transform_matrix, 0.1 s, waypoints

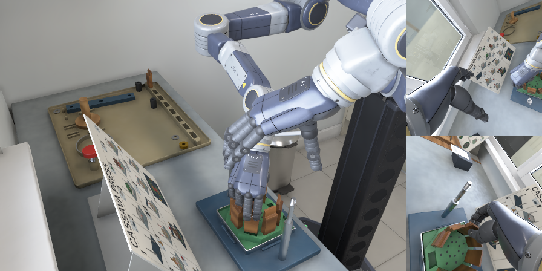R 401 237 124, 1 0 -100, 53 85 0, 9, tips 14 35 125, 23 59 125, 6 59 126, -10 43 56, -22 42 51. L 446 373 392, 0 0 -100, -88 48 0, 96, tips 15 12 123, 21 -106 124, 4 -106 125, -13 -107 122, -28 -104 102. Base. Camera 651 735 725, -22 -78 -59, -96 27 -1
right matrix: -0.848 0.530 0.008 0.401 0.530 0.848 -0.001 0.237 -0.007 0.003 -1.000 0.124; gripper: 0.009; thumb: 0.014 0.035 0.125; index: 0.023 0.059 0.125; middle: 0.006 0.059 0.126; ring: -0.010 0.043 0.056; little: -0.022 0.042 0.051
left matrix: -0.480 -0.877 -0.003 0.446 -0.877 0.480 0.001 0.373 0.001 0.003 -1.000 0.392; gripper: 0.096; thumb: 0.015 0.012 0.123; index: 0.021 -0.106 0.124; middle: 0.004 -0.106 0.125; ring: -0.013 -0.107 0.122; little: -0.028 -0.104 0.102
base: 0.000 0.000 0.000

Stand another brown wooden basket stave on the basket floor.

right matrix: -0.855 0.519 0.013 0.401 0.519 0.855 -0.005 0.237 -0.013 0.003 -1.000 0.118; gripper: 0.000; thumb: 0.015 0.051 0.119; index: 0.022 0.053 0.123; middle: 0.006 0.050 0.122
left matrix: -0.480 -0.877 0.004 0.446 -0.877 0.480 -0.005 0.373 0.002 -0.006 -1.000 0.392
